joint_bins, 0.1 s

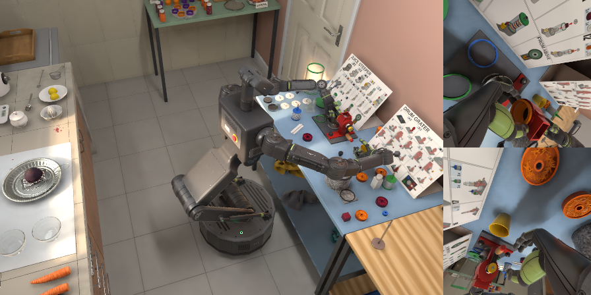R joints 84 58 -89 53 -36 86 -84, 557 -334 103, 21 98 1, -15 4 -99, 45, tips 15 17 125, 24 77 125, 6 76 125, -10 40 66, -21 39 60. L joints 77 5 -66 43 111 -65 93, 616 -116 115, -21 -98 -2, -33 5 94, 53, tips 14 -12 124, 25 -79 125, 7 -81 125, -10 -43 56, -22 -42 51. Torso joints 263. Base. Camera -804 -1212 1569, 34 60 -72, 87 -49 0

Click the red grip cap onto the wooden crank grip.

131 142 130 141 122 125 124 122 128 128 128 128 128 128 128 128 128 128 128 128 128 128 128 128 128 128 128 128 128 128 173 128 134 127 127 125 128 128 124 128 128 128 129 128 128 128 128 128 128 128
